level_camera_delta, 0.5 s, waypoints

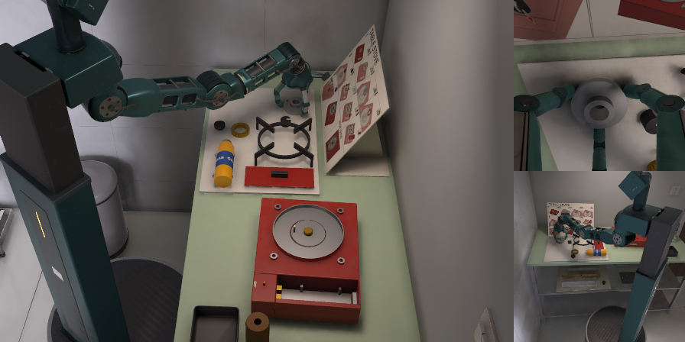R 136 1347 1688, 0 100 0, -57 0 -82, 78, tips 0 -48 152, 41 24 152, -41 24 153. Base. Camera 1370, 0 70 71, 100 -1 0

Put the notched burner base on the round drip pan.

R495480496503498496480t500518497i478487494m522487494 B500500500
